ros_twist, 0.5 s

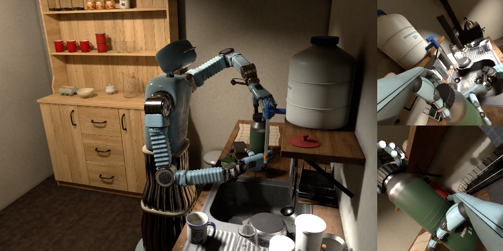R 477 39 102, -30 95 0, 95 30 4, 91, tips 16 35 129, 25 142 127, 7 142 128, -11 143 122, -27 150 107. L 484 34 287, 0 0 -100, -59 81 0, 75, tips 17 -43 128, 25 -134 127, 6 -134 127, -11 -130 122, -28 -132 106. Camera 616 -1446 795, -30 89 -35, 95 31 -3

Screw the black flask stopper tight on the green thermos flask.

right_twist: {linear: {x: 0.000, y: -0.001, z: 0.000}, angular: {x: 0.00, y: 0.00, z: 0.00}}
right_gripper: {position: 0.076}
right_thumb: {thumb_x: 0.000, thumb_y: 0.000, thumb_z: 0.000}
right_index: {index_x: 0.000, index_y: 0.000, index_z: 0.000}
right_middle: {middle_x: 0.000, middle_y: 0.000, middle_z: 0.000}
right_ring: {ring_x: 0.000, ring_y: 0.000, ring_z: 0.000}
right_little: {little_x: 0.000, little_y: 0.000, little_z: 0.000}
left_twist: {linear: {x: 0.003, y: 0.002, z: -0.001}, angular: {x: 0.01, y: 0.02, z: -0.24}}
left_gripper: {position: 0.071}
left_thumb: {thumb_x: -0.002, thumb_y: -0.002, thumb_z: -0.001}
left_index: {index_x: 0.000, index_y: 0.003, index_z: 0.000}
left_middle: {middle_x: 0.000, middle_y: 0.000, middle_z: 0.000}
left_ring: {ring_x: 0.000, ring_y: 0.000, ring_z: 0.000}
left_little: {little_x: 0.000, little_y: 0.000, little_z: 0.000}
